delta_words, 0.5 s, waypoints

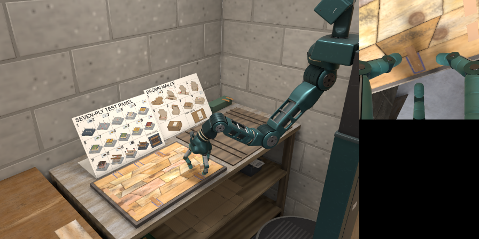R 66 799 1152, -1 100 4, 99 2 -15, 63, tips 0 -40 152, 34 20 153, -35 20 153. Base. Camera 867, -1 44 90, 100 3 0

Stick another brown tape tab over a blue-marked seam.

R left 3 down 17 away 5 tipaway 1 ccw 5 open 1t500501500i500500500m500500500 B500500500
